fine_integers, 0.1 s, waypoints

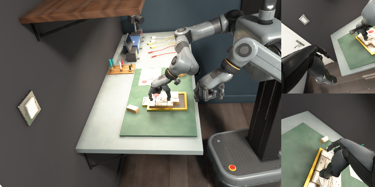R 579 74 82, 0 -1 -100, 93 -36 0, 46, tips 17 3 124, 27 88 125, 6 44 75, -13 40 66. L 429 338 250, -1 0 -100, -100 0 1, 46, tips 17 -4 124, 27 -89 125, 6 -43 75, -13 -40 66. Camera 701 1010 827, -2 -80 -60, -99 12 -12
57905,7377,8195,25860,17725,-45,4611,1675,349,12358,2734,8825,12505,560,4395,7490,-1307,3980,6639,42929,33793,25031,22199,-22121,-129,4557,1654,-400,12369,2737,-8866,12514,560,-4348,7492,-1311,-4018,6630

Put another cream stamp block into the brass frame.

66967,6712,8356,18534,25357,-168,4634,1689,335,12356,2775,8756,12504,560,4397,7502,-1309,3980,6650,42945,33716,25033,22225,-22085,-195,4653,1659,-410,12372,2684,-8901,12509,560,-4403,7430,-1333,-4074,6576
